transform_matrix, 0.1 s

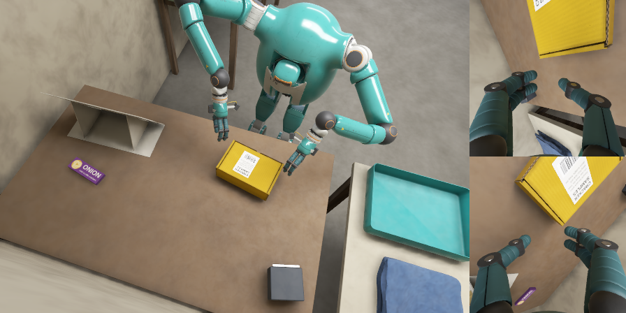R 513 -133 180, 41 22 -89, 58 69 44, 53, tips 0 -36 145, 12 34 147, -12 34 146. L 516 197 171, 64 -14 -75, -71 25 -66, 33, tips 0 26 145, 12 -24 146, -12 -24 147. Base. Camera 1060 170 1146, -44 -18 -88, -46 88 5
right matrix: -0.704 0.580 0.409 0.513 0.693 0.687 0.218 -0.133 -0.155 0.437 -0.886 0.180; gripper: 0.053; thumb: 0.000 -0.036 0.145; index: 0.012 0.034 0.147; middle: -0.012 0.034 0.146
left matrix: -0.286 -0.711 0.643 0.516 -0.956 0.255 -0.144 0.197 -0.061 -0.656 -0.752 0.171; gripper: 0.033; thumb: 0.000 0.026 0.145; index: 0.012 -0.024 0.146; middle: -0.012 -0.024 0.147
base: 0.000 0.000 0.000

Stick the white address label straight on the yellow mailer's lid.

right matrix: -0.705 0.577 0.413 0.514 0.691 0.691 0.214 -0.134 -0.161 0.436 -0.885 0.182
left matrix: -0.286 -0.711 0.643 0.516 -0.956 0.255 -0.144 0.197 -0.061 -0.656 -0.753 0.171; index: 0.012 -0.025 0.146; middle: -0.012 -0.025 0.147
